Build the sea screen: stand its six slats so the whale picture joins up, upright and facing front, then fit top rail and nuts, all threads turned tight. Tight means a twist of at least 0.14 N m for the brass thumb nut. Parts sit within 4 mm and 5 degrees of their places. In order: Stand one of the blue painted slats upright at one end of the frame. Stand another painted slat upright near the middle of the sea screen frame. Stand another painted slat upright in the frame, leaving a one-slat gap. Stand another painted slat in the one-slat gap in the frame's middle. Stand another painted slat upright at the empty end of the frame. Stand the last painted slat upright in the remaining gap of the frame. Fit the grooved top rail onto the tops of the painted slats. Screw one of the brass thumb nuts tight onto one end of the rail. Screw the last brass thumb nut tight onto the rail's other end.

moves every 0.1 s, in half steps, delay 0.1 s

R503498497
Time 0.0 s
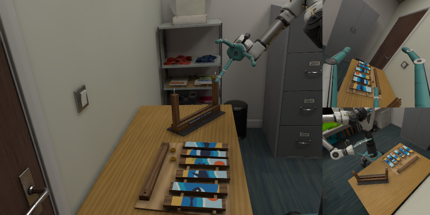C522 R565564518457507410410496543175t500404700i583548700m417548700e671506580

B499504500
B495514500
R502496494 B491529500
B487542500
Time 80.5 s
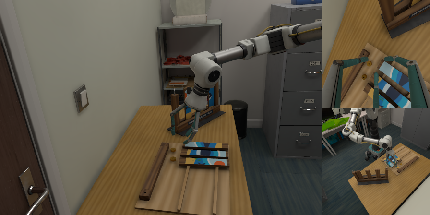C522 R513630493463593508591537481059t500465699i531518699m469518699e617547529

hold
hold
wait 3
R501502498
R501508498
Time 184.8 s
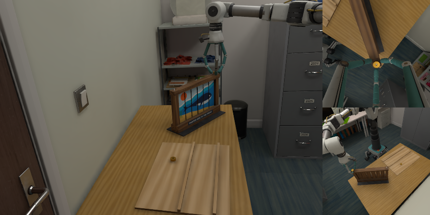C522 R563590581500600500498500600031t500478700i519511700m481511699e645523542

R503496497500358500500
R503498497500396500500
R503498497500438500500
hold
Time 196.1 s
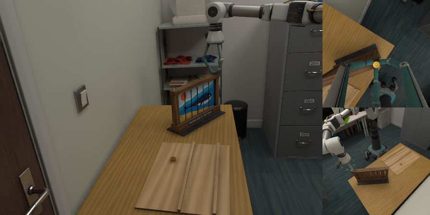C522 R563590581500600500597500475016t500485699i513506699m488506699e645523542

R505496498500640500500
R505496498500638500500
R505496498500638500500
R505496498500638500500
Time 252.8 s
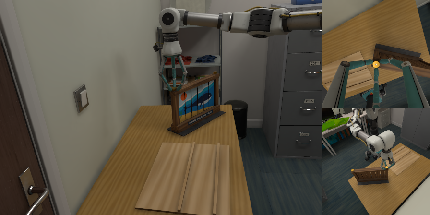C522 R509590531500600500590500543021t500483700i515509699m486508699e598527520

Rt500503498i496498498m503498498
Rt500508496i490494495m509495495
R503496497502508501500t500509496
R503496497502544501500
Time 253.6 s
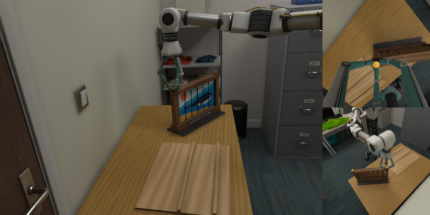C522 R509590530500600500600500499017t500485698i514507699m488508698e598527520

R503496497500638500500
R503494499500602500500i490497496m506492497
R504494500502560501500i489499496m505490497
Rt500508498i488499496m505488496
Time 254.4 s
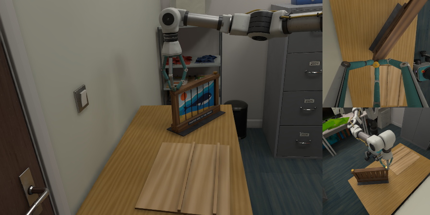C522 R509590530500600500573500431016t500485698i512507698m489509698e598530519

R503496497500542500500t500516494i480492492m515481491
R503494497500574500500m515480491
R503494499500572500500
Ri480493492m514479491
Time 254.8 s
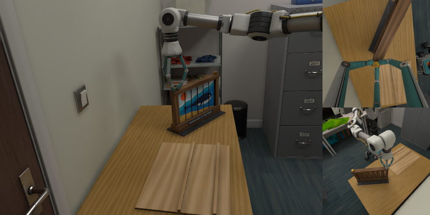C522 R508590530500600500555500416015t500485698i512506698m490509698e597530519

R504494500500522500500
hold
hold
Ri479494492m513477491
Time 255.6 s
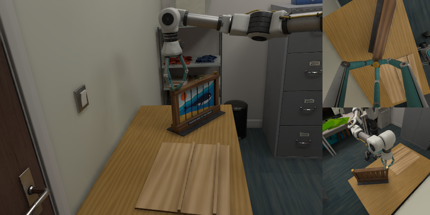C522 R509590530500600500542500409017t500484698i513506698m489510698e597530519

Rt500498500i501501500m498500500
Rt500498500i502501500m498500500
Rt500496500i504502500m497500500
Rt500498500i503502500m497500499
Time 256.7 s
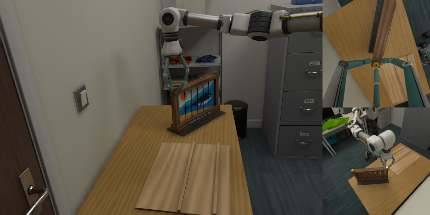C522 R509590531500600500542500409033t500477699i520511699m480512700e597530519

hold
R503492497
R503484497
R504470495
R507458492t500497500i503502500m498501500
R517446483t500492500i508504500m493504500
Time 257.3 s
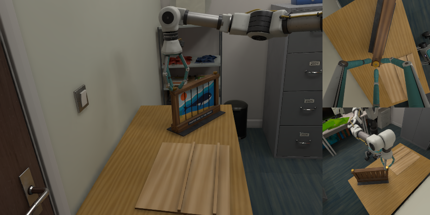C522 R509588531500600500542500409034t500477699i520511699m480512700e597529519

R528440470t500487500i512507500m488507500
R546440451t500484500i514508500m486508500
R560444437t500483500i514509500m485508500
R567452429t500488500i511506500m489506500
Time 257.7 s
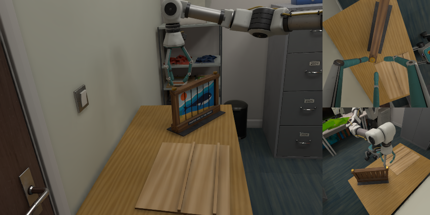C522 R512580527500600500542500409062t500463700i532518699m468519700e600527522

R564460432
R553472445
R538480461i501501500e520496514
R524488477
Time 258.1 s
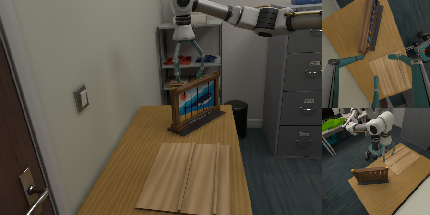C522 R521574517500600501542501409086t500451700i543524699m457524700e606528527

hold
hold
hold
hold
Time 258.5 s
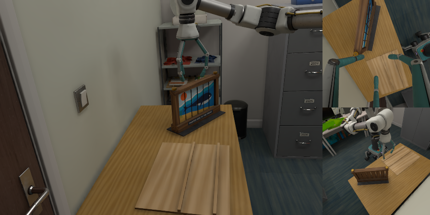C522 R524572514500600500542500409086t500451700i543525699m457524700e608527528

hold
hold
hold
hold
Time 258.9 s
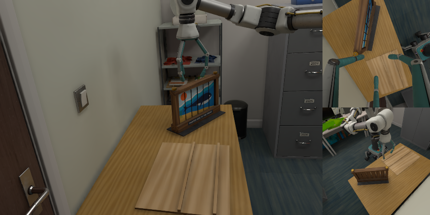C522 R524572514500600500542500409086t500451700i543525699m457524700e608527528

hold
hold
hold
hold
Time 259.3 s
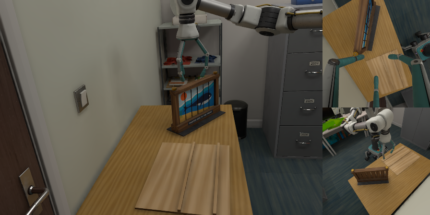C522 R524572514500600500542500409086t500451700i543525699m457524700e608527528

done
